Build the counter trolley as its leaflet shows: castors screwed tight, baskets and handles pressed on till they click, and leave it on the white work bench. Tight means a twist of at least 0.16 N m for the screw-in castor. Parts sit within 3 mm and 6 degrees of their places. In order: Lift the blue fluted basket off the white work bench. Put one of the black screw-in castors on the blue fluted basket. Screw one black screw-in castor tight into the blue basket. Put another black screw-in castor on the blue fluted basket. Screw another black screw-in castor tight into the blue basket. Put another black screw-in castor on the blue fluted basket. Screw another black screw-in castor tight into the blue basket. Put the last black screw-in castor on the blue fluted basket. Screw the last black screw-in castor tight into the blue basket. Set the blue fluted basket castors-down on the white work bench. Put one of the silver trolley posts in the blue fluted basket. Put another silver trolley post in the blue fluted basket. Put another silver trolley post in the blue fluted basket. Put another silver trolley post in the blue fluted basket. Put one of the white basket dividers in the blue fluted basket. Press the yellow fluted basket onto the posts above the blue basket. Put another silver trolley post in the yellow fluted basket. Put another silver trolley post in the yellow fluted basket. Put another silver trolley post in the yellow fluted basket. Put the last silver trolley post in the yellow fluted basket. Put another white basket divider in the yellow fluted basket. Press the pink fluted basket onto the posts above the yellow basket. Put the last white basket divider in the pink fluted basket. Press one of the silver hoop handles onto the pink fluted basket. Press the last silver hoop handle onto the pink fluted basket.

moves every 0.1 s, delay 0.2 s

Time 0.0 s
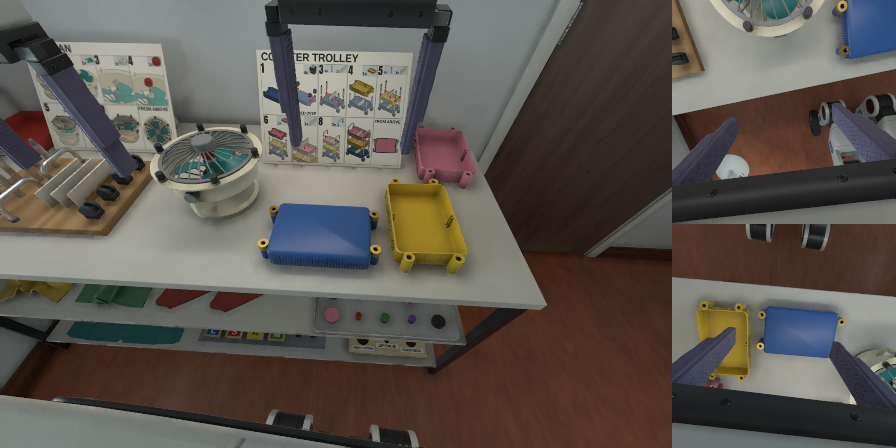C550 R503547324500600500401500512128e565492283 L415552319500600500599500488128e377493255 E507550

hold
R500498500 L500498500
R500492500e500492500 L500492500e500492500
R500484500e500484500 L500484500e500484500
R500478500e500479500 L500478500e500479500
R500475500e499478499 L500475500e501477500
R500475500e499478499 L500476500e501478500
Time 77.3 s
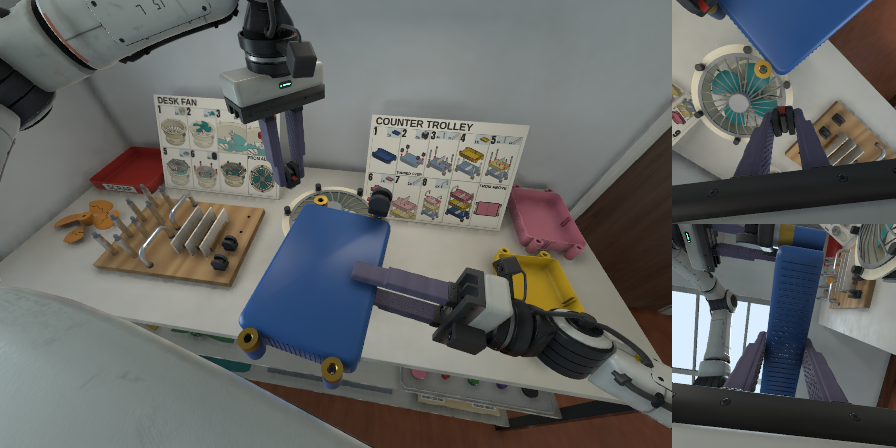C548 R505580297405499530499600501044e620568224 L480570341499600500428499430027e411522320 E523548

L523473485500475500500e517460490
L516481490500484499500e512471490
L509490494500492499500e506484494
L503496498e502494498
hold
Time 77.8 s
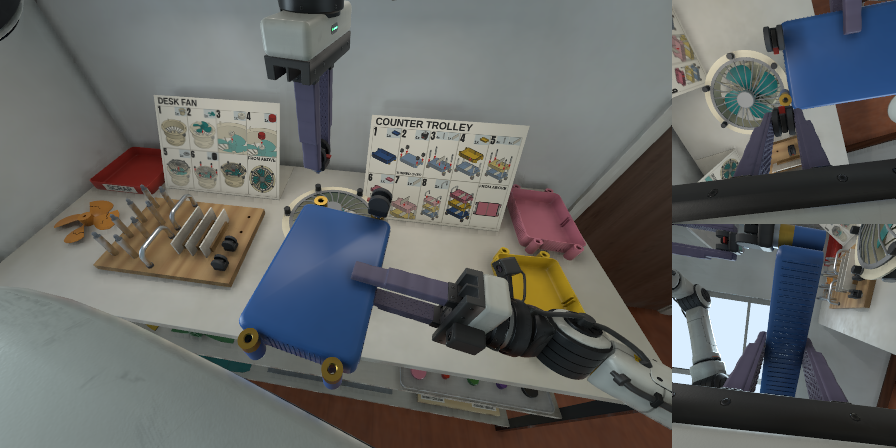C548 R505580297405499530499600501044e620568224 L493555333499600500469500405027e422502317 E523548

L500500500500500500500
hold
hold
L499506500
L499513500
L498521500
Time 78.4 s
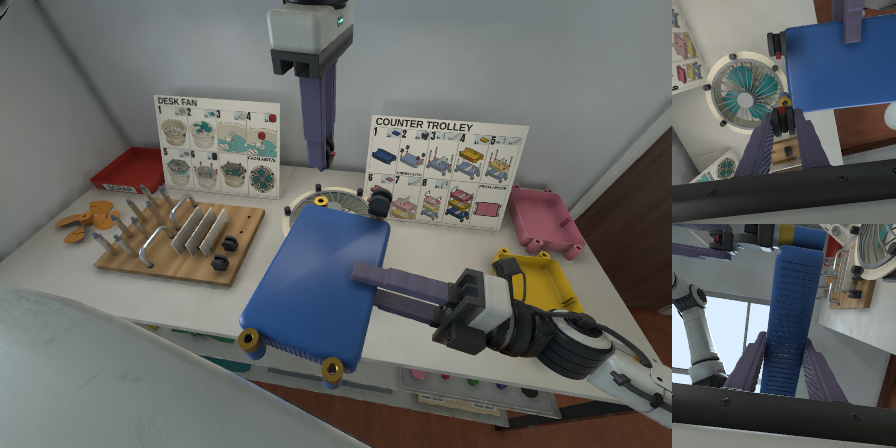C548 R505581297405499530499600501044e620568224 L494554333499600500472500404027e422500316 E523548

L498526500500499499500
L498526500
L499522499
L500515499
L500510500
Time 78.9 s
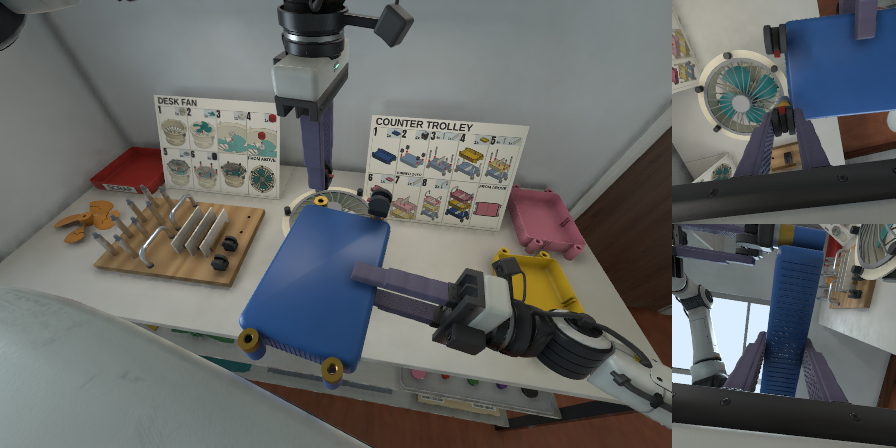C548 R505581297405499530499600501044e620568224 L493565333500600500473500404027e420505318 E523548

L500507500
L500505500
hold
R500497500501499501500 L500502500500504500500
R502497501501497501500 L500501500500522501500
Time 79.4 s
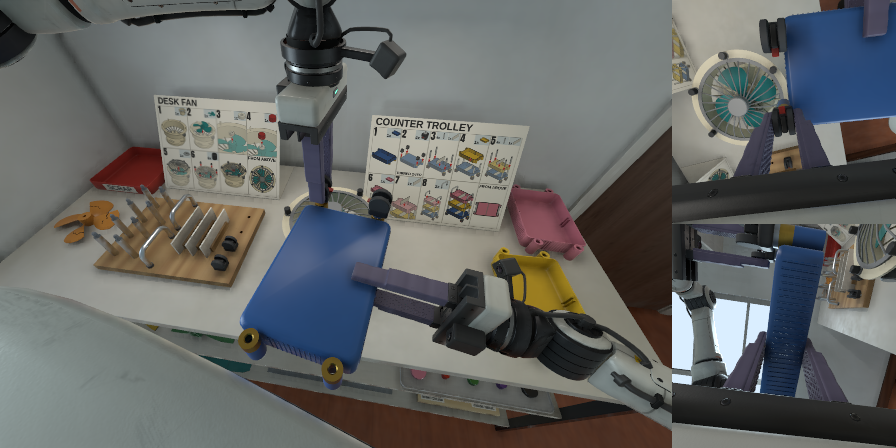C548 R505581297405499531499600500044e621568223 L493571332500600500473500404027e419508319 E523548

R505498502502494501500 L500501500501542501500
R507498503502493501500 L500501500501551500500e501505502
R507498503502493501500 L500501500500553500500
R506498503502493501500 L500501500500553501500
R507498503501493501500 L500501500500553501500
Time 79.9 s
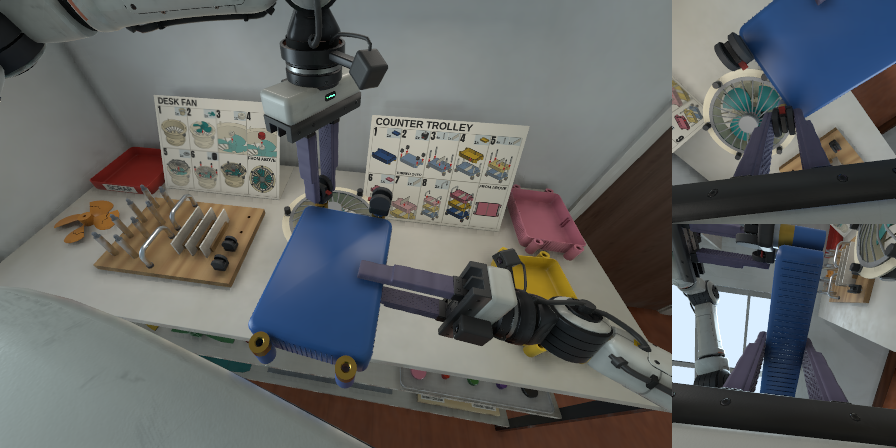C548 R507581298403499524499600500044e620566226 L493571332500600500428500430027e419510320 E523548

R507498504501493501500 L500501500500553501500
R506498504502493501500 L500501500500552501500e502504502
R506498504502494501500 L500502500500552501500
R506498504502494500500 L500501500500553501500
R506498504502493501500 L500501500500553501500
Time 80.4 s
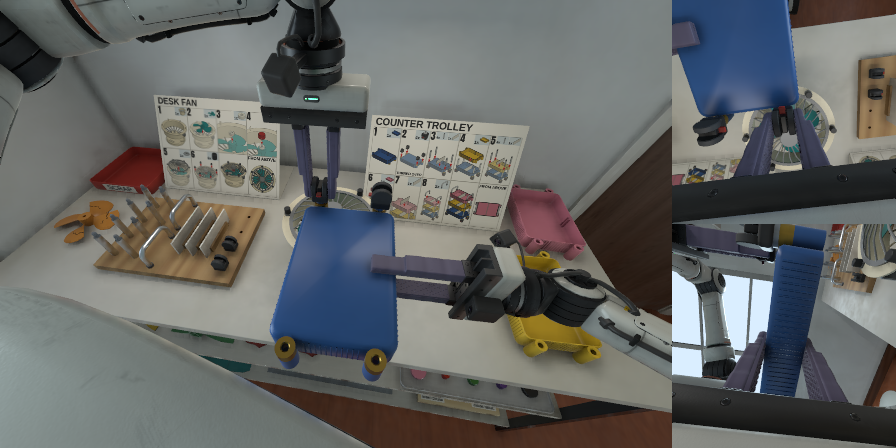C548 R511581300401499511499600500044e619565232 L493571333500600500402500522027e419513321 E523548

R506498504501493501500 L500502499500553501500
R506498505501493501500 L500502500500553501500e503505502
R505498505501494501500 L499501500500553501500
R505498505502494501500 L499501500500553501500
R506498505502493501500 L500501500500553501500
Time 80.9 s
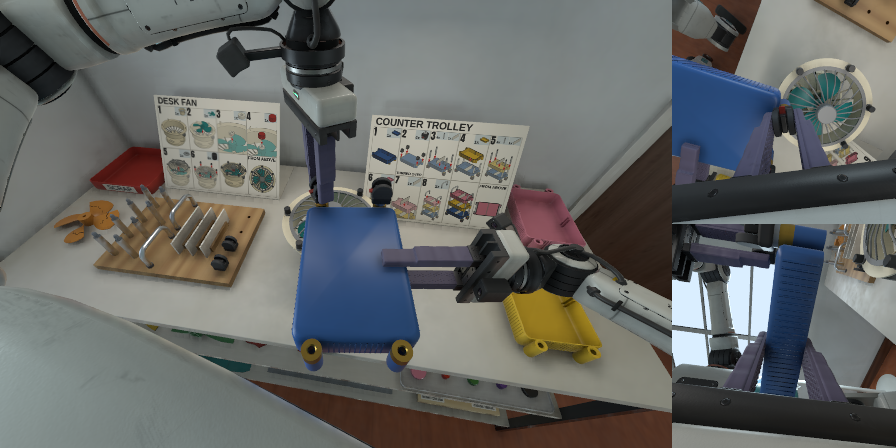C548 R515581303400499499499600500044e616564239 L493571332501600500466500594027e419517322 E523548

R505498506501493501500 L500502500500553501500e503501501
R505498506501494501500 L500502500500553502500
R504498506501494501500 L500501499500552502500
R504498506501494501500 L499501499500552501500
R504498506501494501500 L500501499500553501500
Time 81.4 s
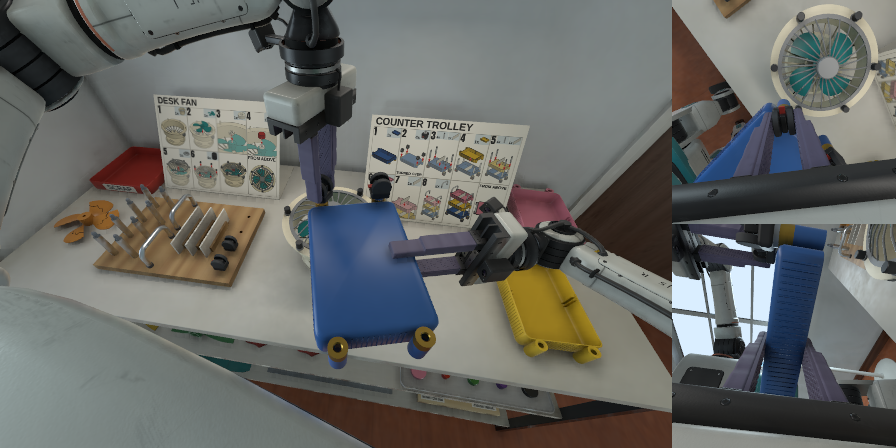C548 R519581306401499486499600500044e611563247 L493571333501600500561500579027e420519323 E523548

R505498506501494501500 L500500500500553501500
R505499507501494501500 L500499500500553501500e502497500
R504499507501493501500 L500499500500553501500e502492499
R504499507501493501500 L499498499500553501500
R504500506501494501500 L500498500499552501500
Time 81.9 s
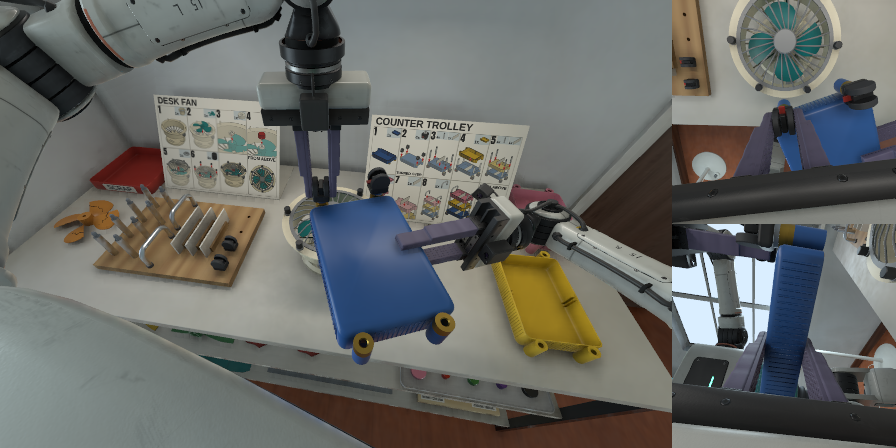C548 R522581309403499474499600500044e604562256 L493571332501600500600499492027e420521323 E523548

R504500507500494500500 L500498500499552501500e502502501
R504500506500494500500 L500499500499548501500
L499499500499530500500
R500501501
L501499499
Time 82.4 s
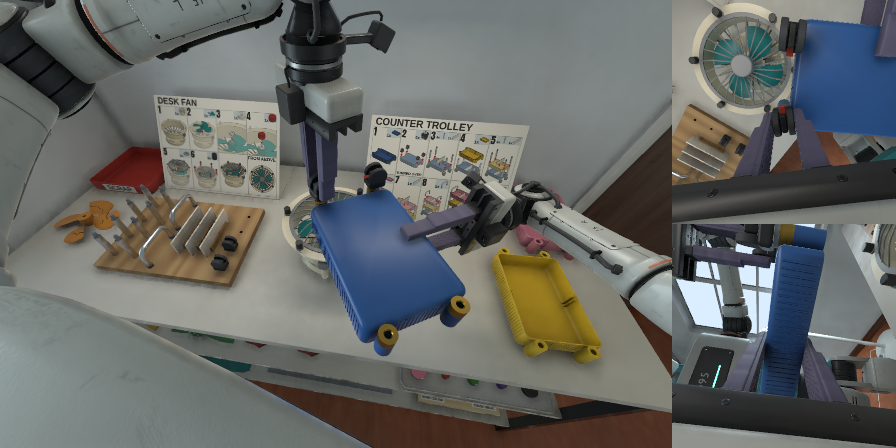C548 R524580313407498462498600500044e591561266 L493570332500600500549500413027e421522324 E523548

L501499499500500501500
hold
L500499499500500500525
hold
L500499500
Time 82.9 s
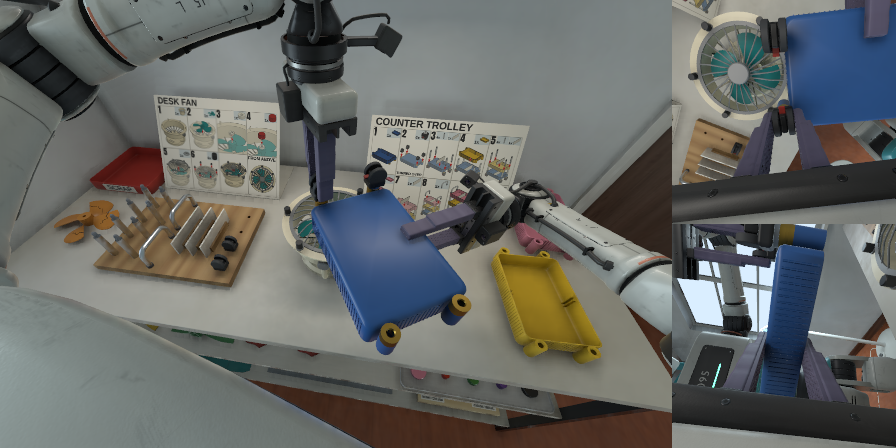C548 R524580313408498462498600500044e590561266 L493570332499600501541501409027e421522324 E523548

hold
hold
hold
R500499499 L500501500499496500500
R498499497500503501500 L500502500500476500500
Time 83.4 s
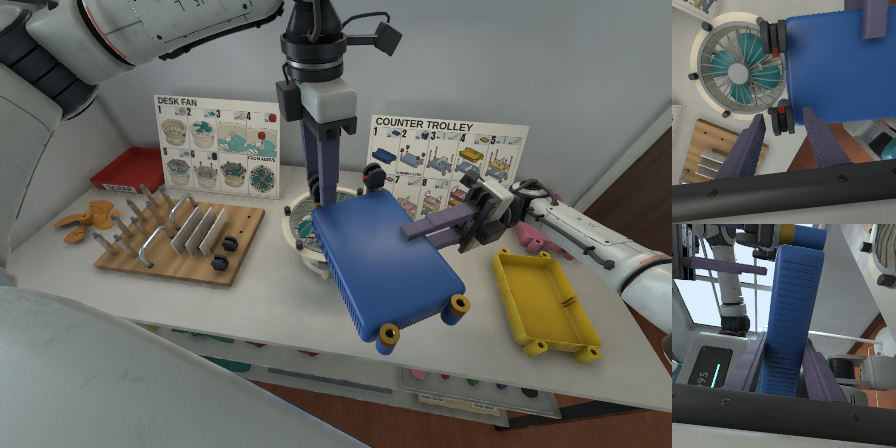C548 R524581313408499462499600500044e591561266 L493570332500600501541501409052e421522324 E523548

R496499494500506501500 L500503499501455500500
R496499492500507501500 L500502499501446500500e498494498
R495499492500506501500 L500500500500444500500
R495498492500506502500 L500500500500444499500
R495498492500507502500 L500500500500444499500
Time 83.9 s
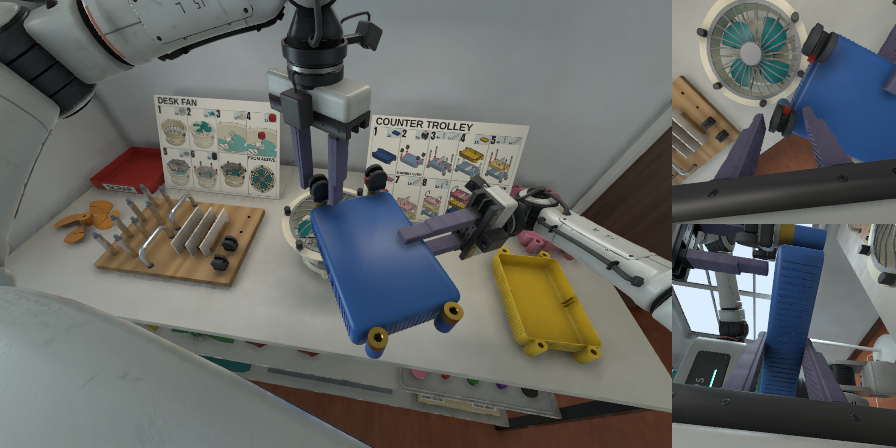C548 R523581311405500469499600501044e599561260 L493571332499600501584501445052e421521323 E523548

R495499492500507501500 L500500500500444500500e498493498
R494499493500506501500 L500500500501444500500
R494499494500506501500e513498485 L500500500501444500500
R494499493500507501500e513498485 L500500500500444500500
R494499493500506501500e511501484 L500499500500444499500
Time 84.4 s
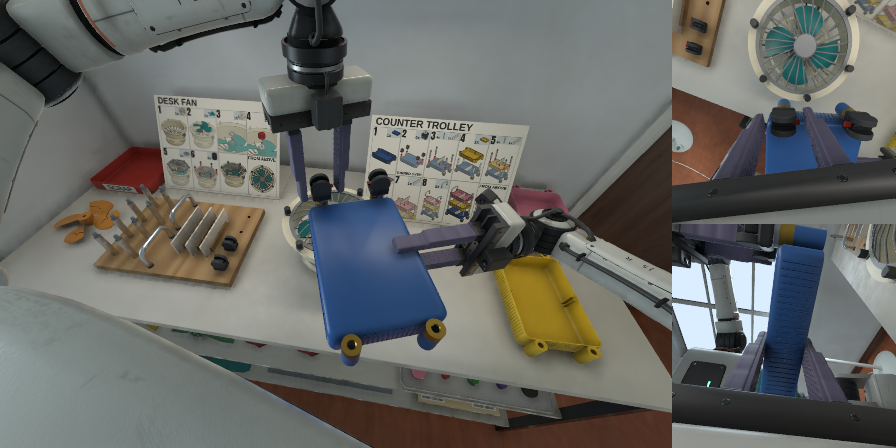C548 R520581307402499482499600501044e609563250 L493571332499600500588500548052e420517322 E523548

R494499493500506501500e509503485 L500499499501444499500
R493499494500506501500e508503484 L499500500501444500500
R493499494500507501500 L500500500500444500500
R493499494500507501500 L501500500500444500500
R493499494500506501500 L500500500501444500500e500491497
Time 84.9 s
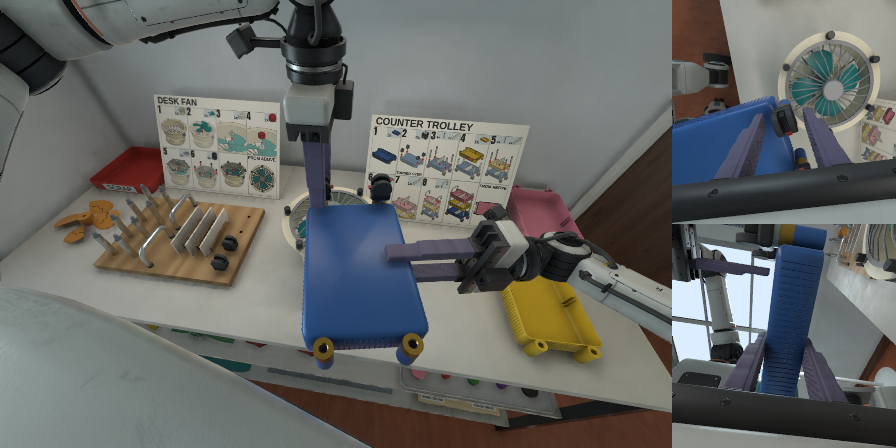C548 R516581304400499495499600500044e615563241 L493571332500600500500500600052e419514321 E523548

R493499495500506501500 L500500500501444500500
R493499495500506501500 L500500500501444500500
R492499495501506501500 L500500500500444500500
R492499495501506501500 L500499500501444499500e499491496
R492499495500506501500 L500500500501444500500
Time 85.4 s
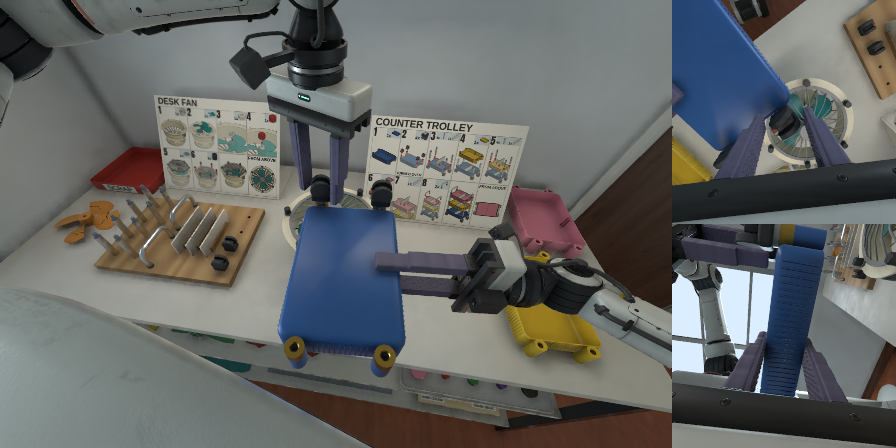C548 R512581301400499509499600500044e619564233 L493571333499600500412499547052e420510320 E523548

R493498495500507501500 L500500499500444500500
R492499496500507501500 L500500500500444500500e500491496
R492499496501506501500 L499499500501444500500
R491499496501505501500 L500499500501444500500
R492499497501506501500 L500500499500448500500
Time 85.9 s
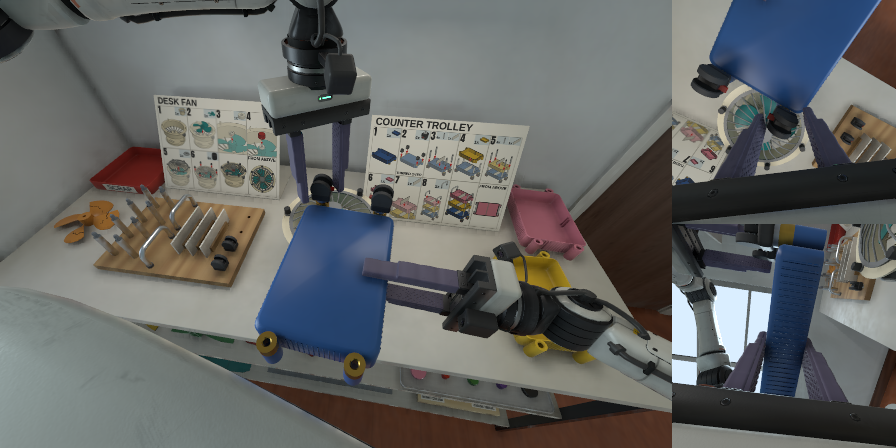C548 R508581298403499523499600500044e620566227 L493571332499600500416499445052e419506318 E523548

L500500500500468500500
R499499498
L500500500500499500500
hold
hold
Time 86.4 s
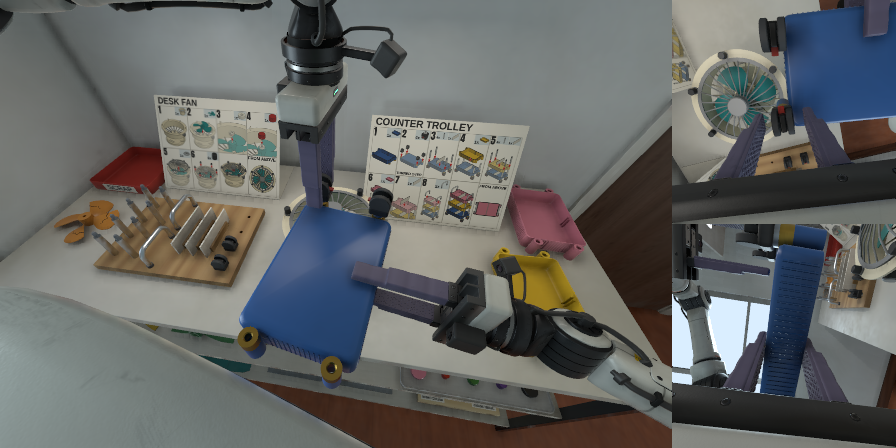C548 R505581297405499530499600501044e620568224 L493571333500600500473500404052e420503317 E523548

hold
hold
R500498500
hold
hold
hold
L500500500500500500464
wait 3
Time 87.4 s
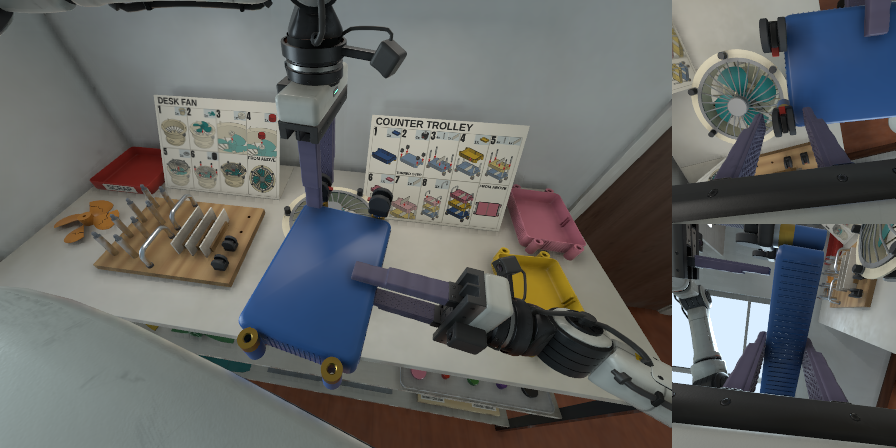C548 R505580297405499530499600501044e620568224 L493571332500600500473500404052e420503317 E523548

hold
R499499499
R501499500501499501500 L500500500500513500500
R505499501501496500500 L500500500500535500500e499503501
R508499503501493500500 L500500500500551500500
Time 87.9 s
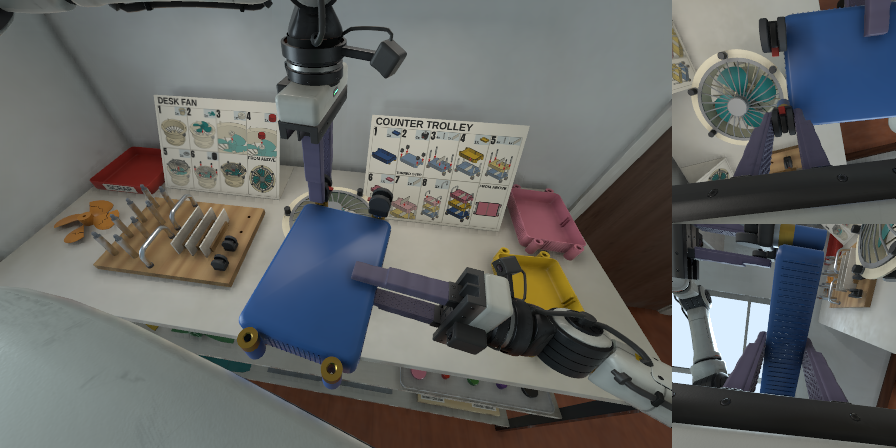C548 R505580297405499530499600501044e620568224 L493571332500600500473500404027e420503317 E523548

R508499503501493501500 L500500500500555500500
R508499503500493501500 L500500500499556500500
R508499504500493501500 L500500501499556500500
R507499504501494501500 L500500501499556500500e501506503
R507499504501494500500 L500500500499556500500
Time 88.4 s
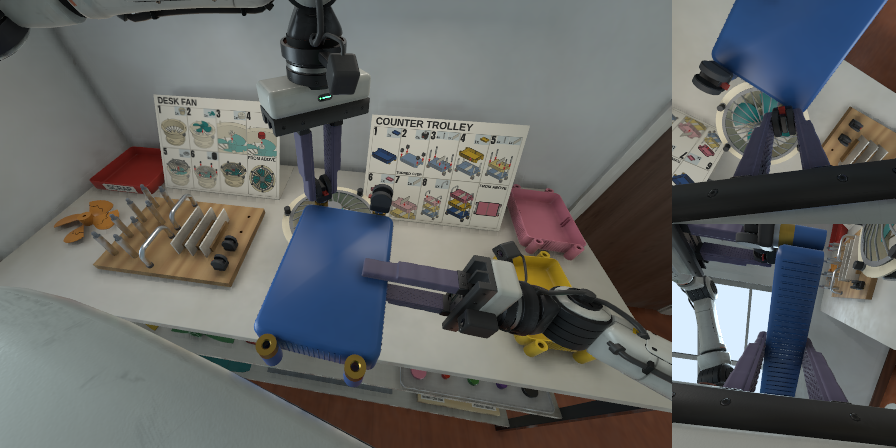C548 R508580298402499519499600500044e620565228 L493571332500600500408500461027e419507319 E523548

R508499504501493500500 L500500500499556500500
R508500504501493500500 L500500500499556501500
R507500505501493500500 L500500500499556501500
R507499505501493500500 L500500500500556501500e501505502
R507499505501493500500 L499500500499556501500
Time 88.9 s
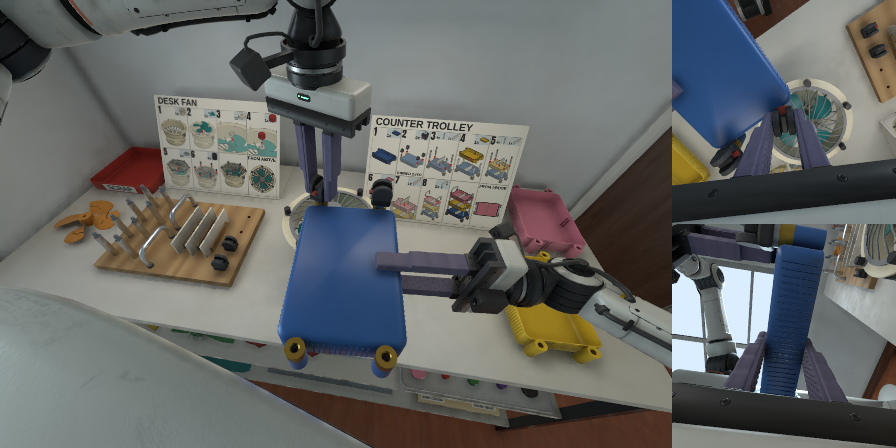C548 R513580301400498506498600500044e618564234 L493571332500600500422500562027e419511320 E523548

R507499505501493500500 L499500500499556501500
R507500505501493500500 L500501500499556501500
R506499505501493500500 L500500500500556501500e502504502
R506499505501493500500 L499500500500556501500
R506499505501493500500 L499500500500557501500
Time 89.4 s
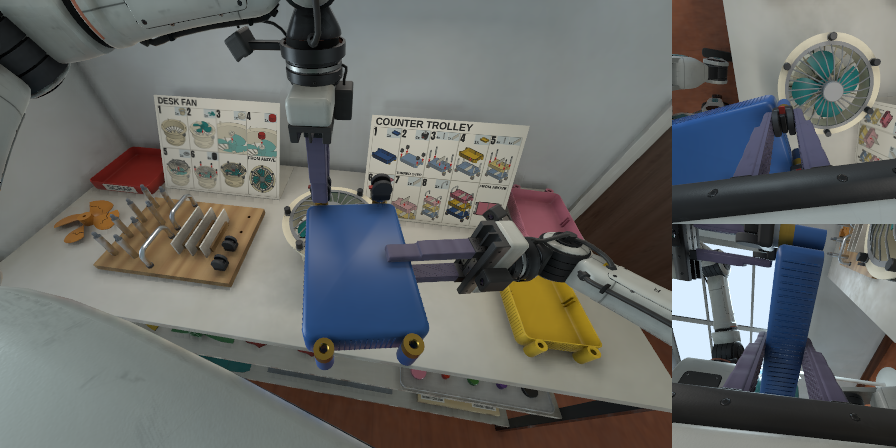C548 R517580304400498492498600500044e614563243 L493571332500600500517500599027e419516322 E523548

R506500506500493500500 L499501500500557501500
R506499506500493500500 L499501500500556501500e503502501
R506499506500493500500 L500500500500556501500
R505499506501493501500 L500500500500556501500
R505500507501493501500 L499500500500556501500
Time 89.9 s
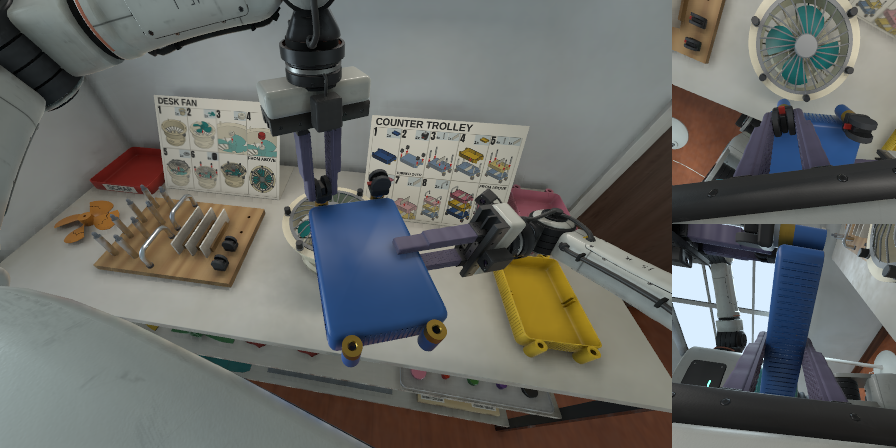C548 R520581307402499479499600501044e607562252 L493571332501600500595499532027e419518322 E523548

R505499507500493500500 L499500500500556501500
R505499507500493500500 L500500500500556501500
R505500507500493500500 L500500500500556501500e501503501
R503499505500495501500 L500500500500543500500
L500500500500521500500
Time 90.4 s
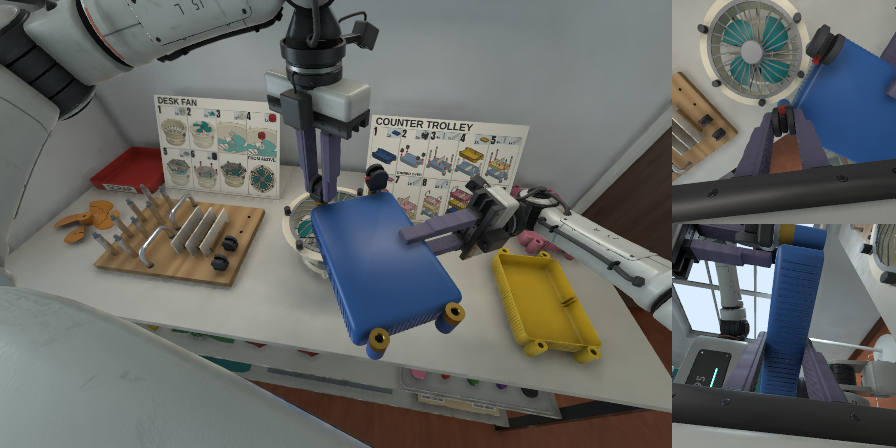C548 R524580311406499466499600501044e596561262 L493571332500600500573500432027e421522324 E523548

L500500500
hold
hold
L500500500500500500525
hold
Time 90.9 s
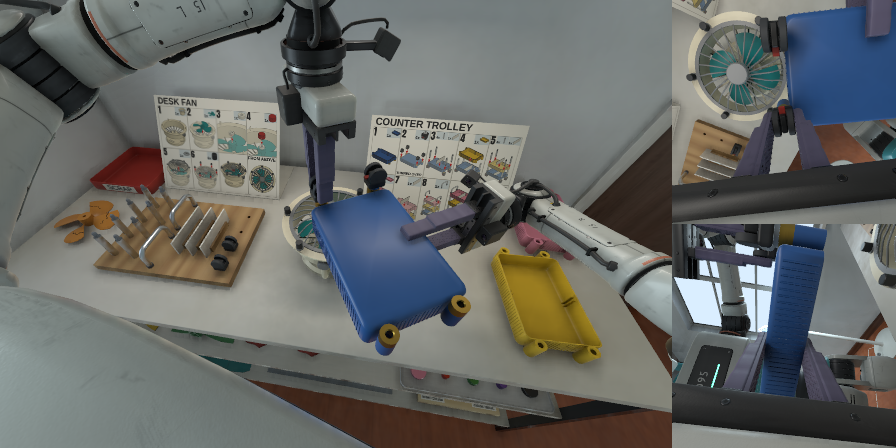C548 R524580313407499462499600501044e591561266 L493571332500600500541500409027e421523324 E523548

R500499500500499501500
R500499500
hold
hold
R499499498499502501500 L500500500500487500500
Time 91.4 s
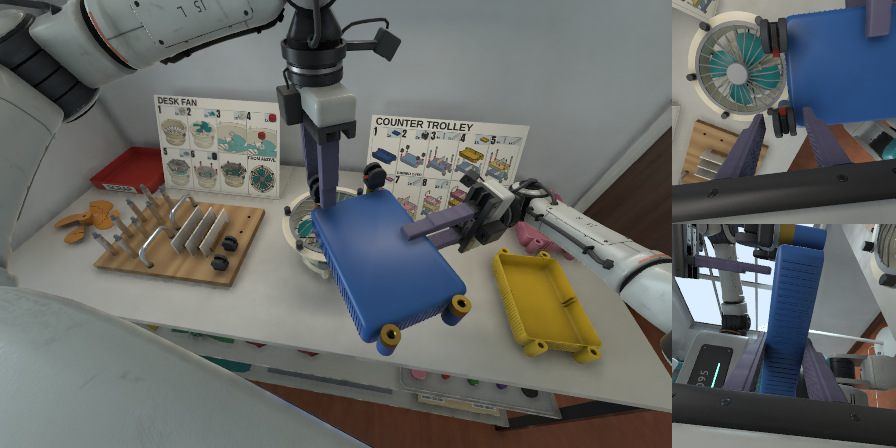C548 R524580313408499461499600501044e590561267 L493571332500600500541500409052e421523324 E523548

R497499495499505501500 L500500500500464500500
R496499493500507501500 L500500499500449500500
R496499492500507501500 L500499499501445500500e498492498
R495499492500506501500 L500499500501444500500
R494499493500506501500 L500500500500443500500
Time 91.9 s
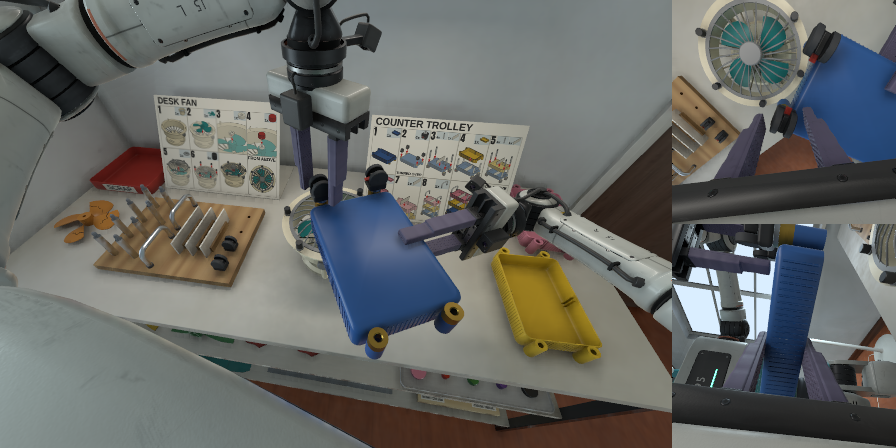C548 R523581311405499469499600500044e598561261 L493571332499600500584500445052e421522324 E523548

R494499493500507501500 L500501500500444500500
R495499493500507501500e517499482 L500500500501444500500e498493498
R495499493500506501500 L500499499501444499500
R494499493500506501500 L500500500501444499500
R494499493500507501500 L500500500500444500500e499493498
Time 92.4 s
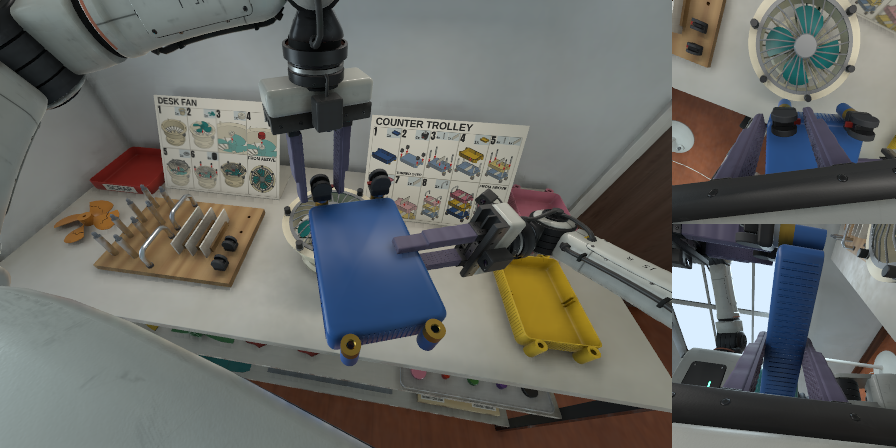C548 R520581307402499482499600500044e608562251 L493571332499600500588501548052e420518323 E523548

R494499493500507501500 L501500500500444500500
R494499493500506501500 L501500500501444500500
R493498494500506501500 L500500500501444499500
R493498495501506501500 L499500500501444499500e499492497
R493499494501506501500 L499500500500444500500
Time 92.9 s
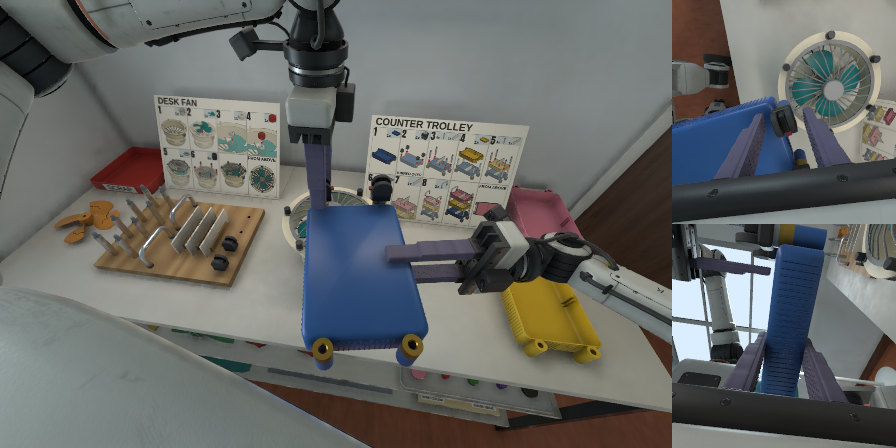C548 R516581303400499495499600500044e615563242 L493571332499600500500500600052e420515322 E523548

R493500494500506501500 L500499500500444500500
R493499494500507501500 L501500500501444500500e499491497
R492499495500507501500 L500500500501444500500
R493499495500506501500 L500499499501444500500
R492499495500506501500 L500500500501444500500
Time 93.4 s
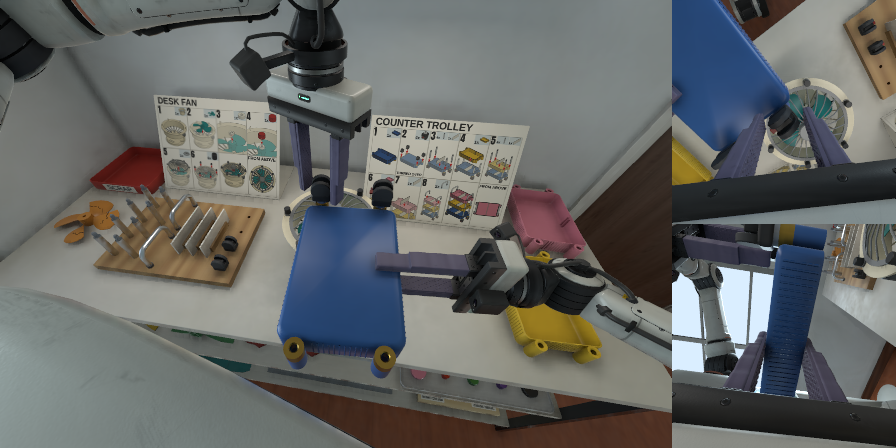C548 R512581300400499509499600500044e619564233 L493571333499600500412499547052e419511320 E523548

R492499496501506501500 L499500500500444500500e499491496
R492499495501506501500 L500499500500444499500
R492499496500506501500 L500500500501444500500
R492499496500506501500 L500500500501444500500
R492499496501506501500 L500500500501444500500e500489495
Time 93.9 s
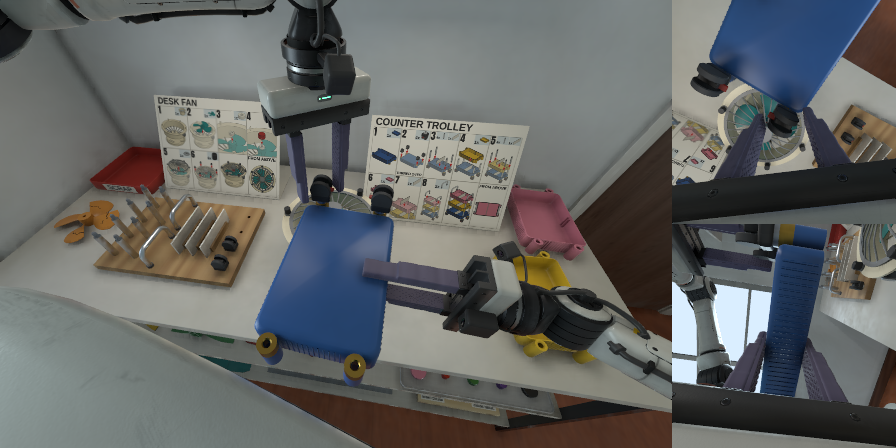C548 R508581298402499522499600500044e620565227 L493571333500600500416500445052e419507318 E523548

R494498497501505501500 L499500499500457500500
R497498498 L500500499500480500500
hold
L500500500500500500500
L500499500
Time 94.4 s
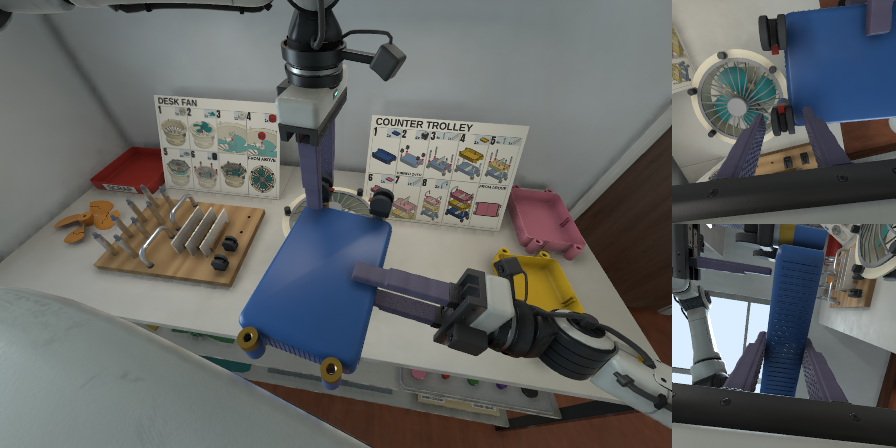C548 R505580297405499530499600500044e621568223 L493571332500600500473500404052e419503317 E523548

hold
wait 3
L500499500500500500464
hold
hold
hold
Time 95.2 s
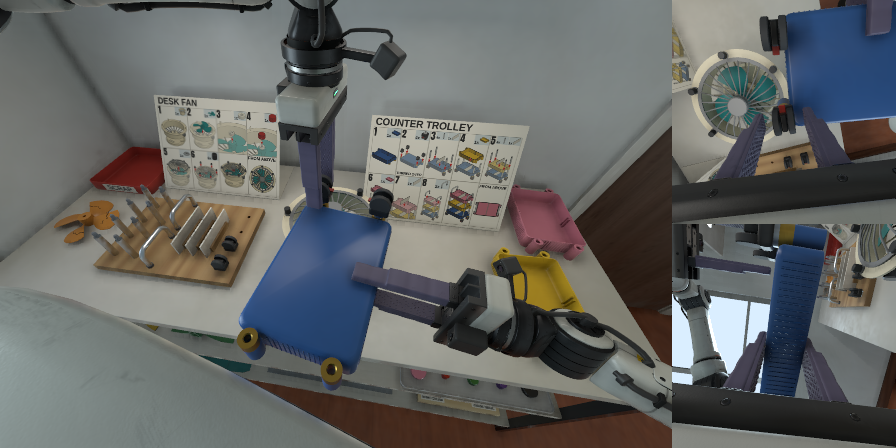C548 R505580297405499530499600500044e621568224 L493571333500600500473500404052e419503317 E523548

hold
hold
R501500500501499501500 L500500500500513500500
R505500502501496501500 L500500500500536500500
R508499503501493500500 L500500500499551500500
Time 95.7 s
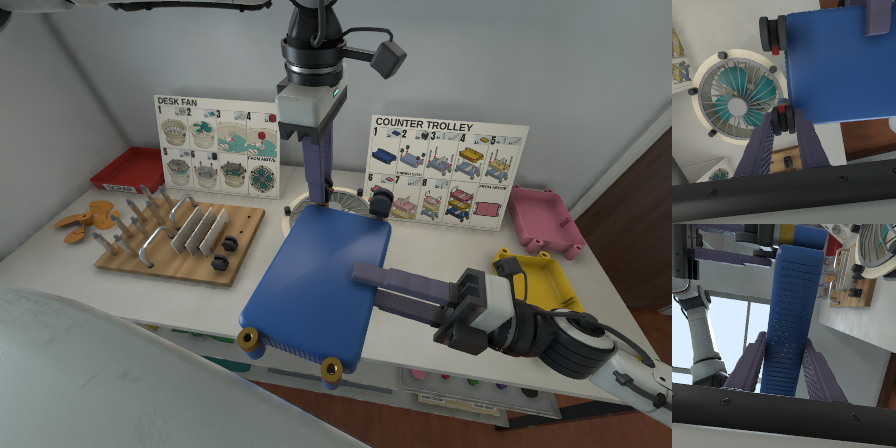C548 R505580297405499530499600500044e621568224 L493571332500600500470500404027e420503317 E523548

R508499504501493500500 L500500500499555500500
R508499503501494500500 L500501500499556500500e500507503
R508499504501494500500 L500500500499556501500
R508499504501494501500 L500500500499556501500
R508499505501494500500 L500501500499556501500
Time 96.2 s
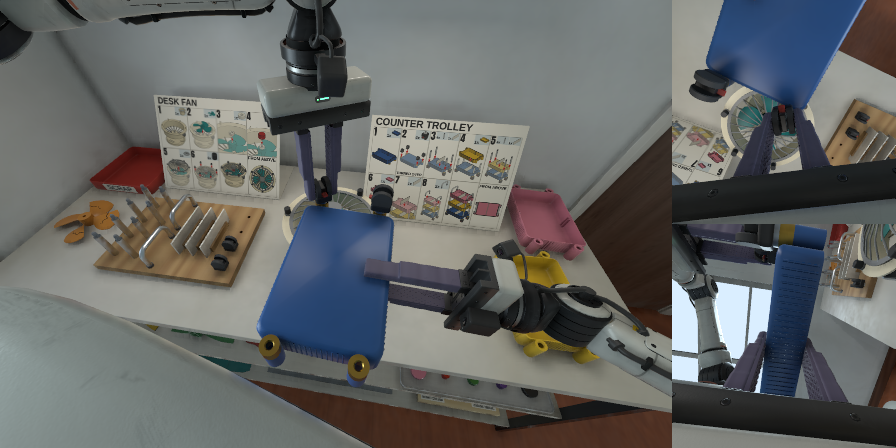C548 R509580298402499518499600500044e620566228 L493571333500600501404500471027e419507319 E523548

R508499505501494500500 L500500500499556501500
R507499505501494500500 L499500499499556501500e502505502
R508499505501494500500 L499501500500556501500
R508499505501494500500 L499501500500556501500
R507499505501494500500 L499500500500556502500
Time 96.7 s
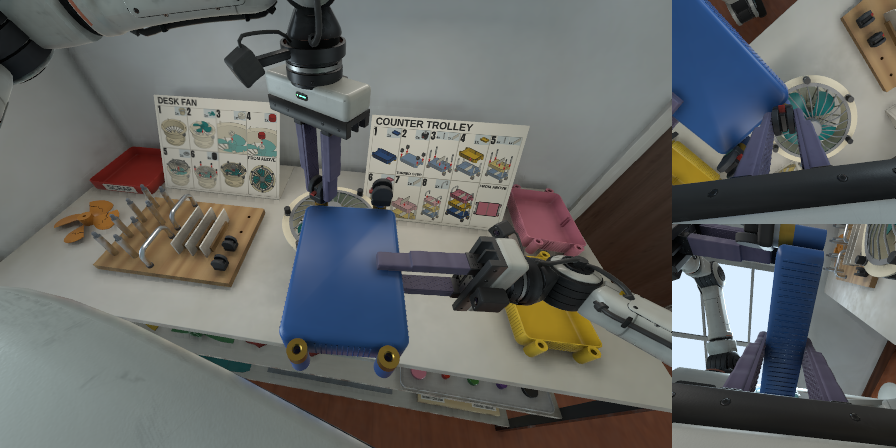C548 R513580301400499504499600500044e618564234 L493571332501600500429500570027e419511320 E523548

R507499505501494500500 L499500500500556502500e504505503
R508500505501494500500 L499501501500556502500
R507500506501494500500 L498501501500556502500
R507500506500493500500 L498501501500556502500e502504502
R507499506500493500500 L498500501500556502500
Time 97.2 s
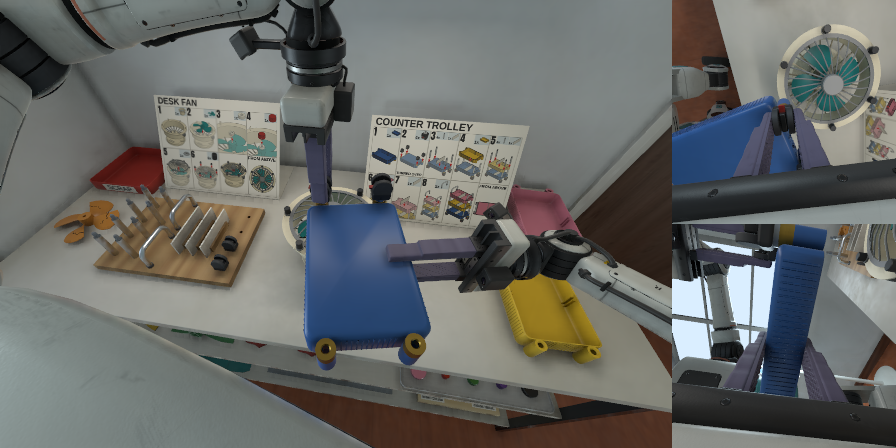C548 R517580304400499491499600501044e614563242 L493571332501600500528499596027e419515322 E523548

R507499505501494501500 L499500501500556502500
R506500505501494501500 L499501500500556502500
R506500506501493500500 L498501501500556501500
R506499506501493500500 L498500501500556501500e501504501
R506499506500493501500 L499500501500556501500
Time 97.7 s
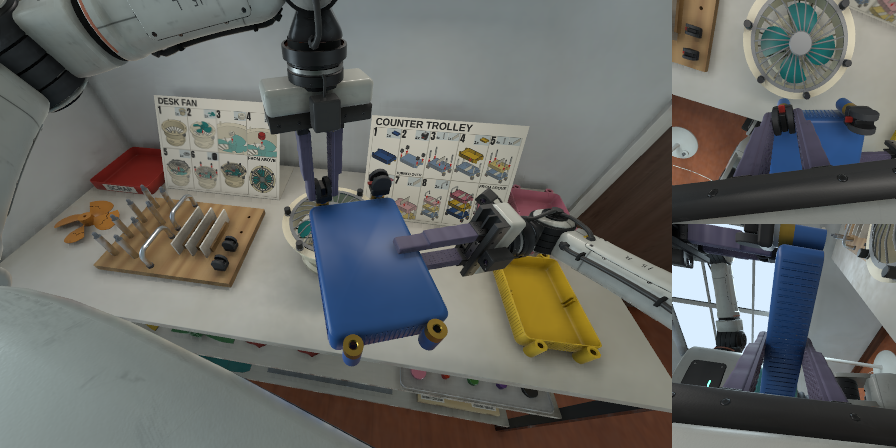C548 R521581308402499479499600501044e608562251 L493571332500600500598500521027e420519323 E523548

R506499506500493501500 L499500500500556501500
R505500507501493501500 L499500501500556501500e502503501
R505500507501493501500 L499500501500556501500
R504499505500494500500 L500500500500543501500
L500500500500521500500
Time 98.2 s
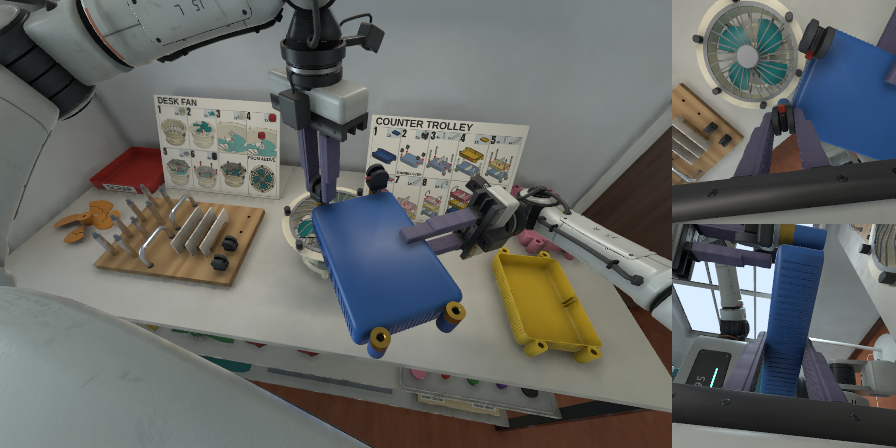C548 R524580312406499466499600501044e597561262 L493571332500600500565500424027e420522323 E523548

hold
hold
hold
L500500500500500501525
hold
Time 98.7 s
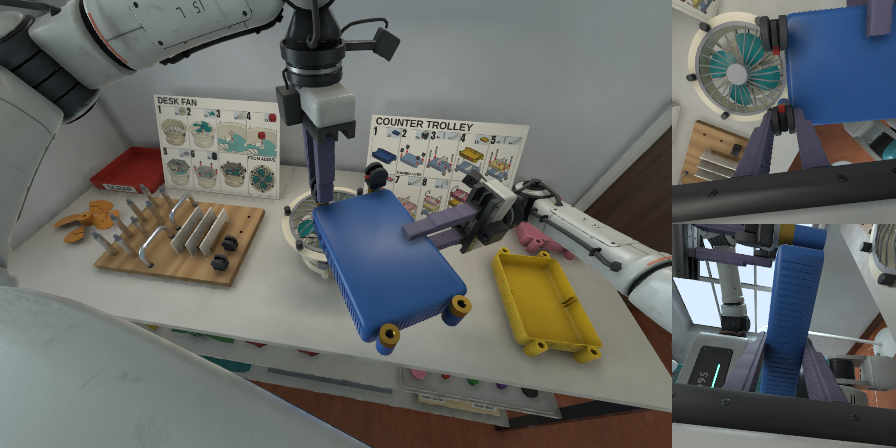C548 R525580313407500463499600501044e592560266 L493571332500600500541500409027e420523324 E523548

hold
hold
hold
R500499500500500502500
R499499499500501502500 L500500500500487500500
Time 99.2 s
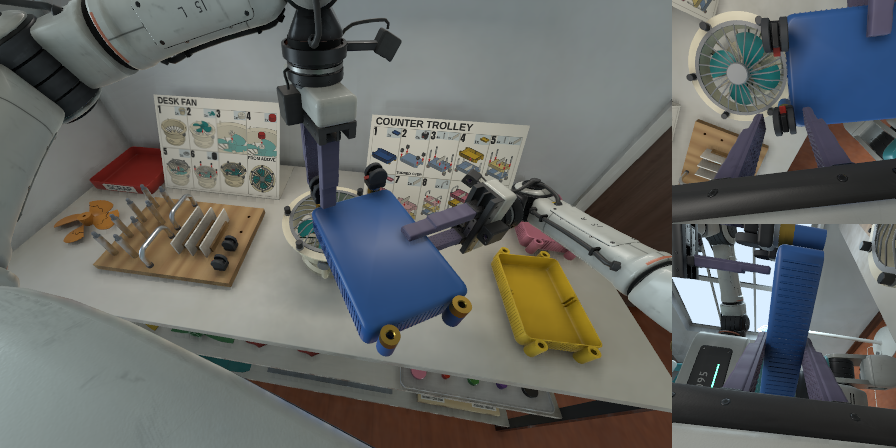C548 R525580313407500462500600501044e592560266 L493571333499600500541500409052e421523324 E523548

R496499495500504501500 L500500500500464500500
R495499493500507501500 L500499499500449500500e498492498
R496499492499507501500 L500499499501445500500
R496498492499507501500 L500500500501444499500
R495498493500507501500e519499483 L500500500501444499500
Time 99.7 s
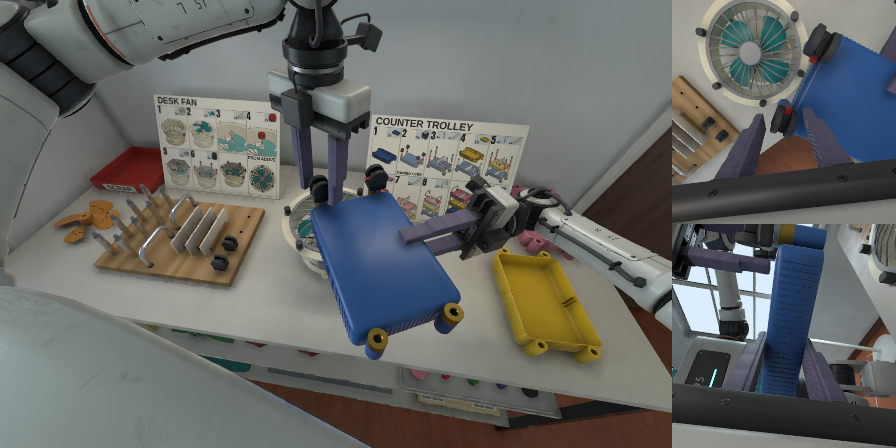C548 R523581311405499469499600501044e598561261 L493571332499600500584501445052e421521323 E523548

R495499493500506501500 L500500500500444500500
R495499492500506501500 L501500499500444500500
R494499493500507501500 L500500500500444499500e499493498
R494499493500507501500 L500500500501444499500
R494499493500506502500 L500500500501444500500
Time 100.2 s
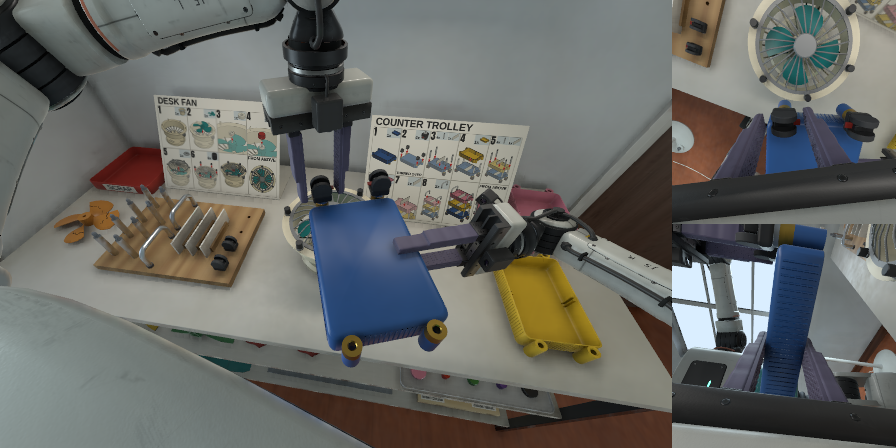C548 R520581306402499482499600500044e608561251 L493571332499600500588501547052e420519323 E523548

R494499494500506502500 L500500500500444500500
R494499494500506501500 L500499500500444500500e499492497
R493499494501507500500 L500500500501444500500
R493499494501507501500 L500499500501444500500
R493499494500506501500 L500500500501444499500
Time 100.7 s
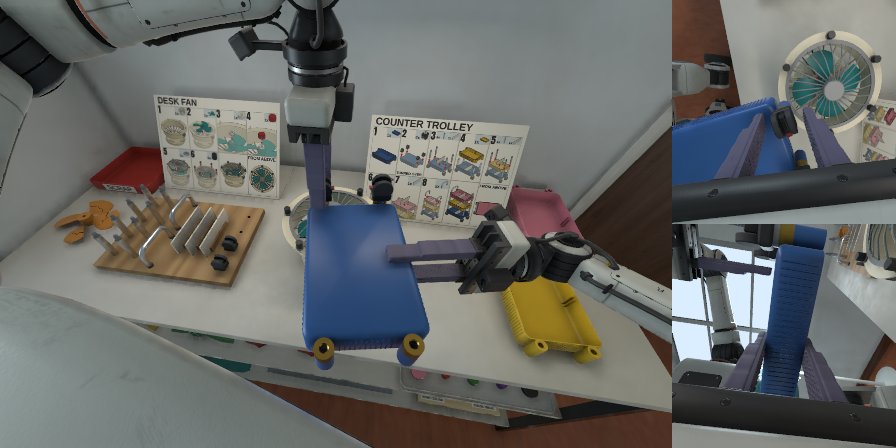C548 R516580303400499495499600500044e615562242 L493571333499600500500500600052e420515322 E523548

R493499494500506501500 L500500500501444499500e498491497
R493499494500506501500 L500500499500444500500
R492499495500506501500 L500499499500444500500
R492499495500506501500 L500500500501444500500
R492499495501506501500 L500500500501444500500e499491496
